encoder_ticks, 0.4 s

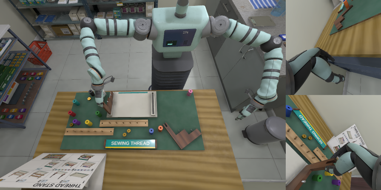R joints 71 103 -80 107 88 -50 44, 462 -476 215, -2 -15 -99, 100 0 -2, 14, tips 12 20 104, 13 55 105, 5 37 52. L joints 51 78 -72 82 130 -39 -37, 499 395 64, 0 0 -100, -75 66 0, 34, tips 13 -8 105, 13 -71 106, 5 -37 62. Torso joints 329. Base. Camera 787 -196 913, -48 -5 -88, 0 100 -5
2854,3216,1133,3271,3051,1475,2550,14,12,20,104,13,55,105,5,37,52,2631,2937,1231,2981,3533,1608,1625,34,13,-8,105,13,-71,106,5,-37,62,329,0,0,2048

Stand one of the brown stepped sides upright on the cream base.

2831,3232,1127,3297,2992,1524,2580,1,16,53,90,19,24,89,5,38,52,2632,2936,1231,2980,3533,1607,1625,33,13,-8,105,13,-71,106,5,-37,62,329,0,0,2048
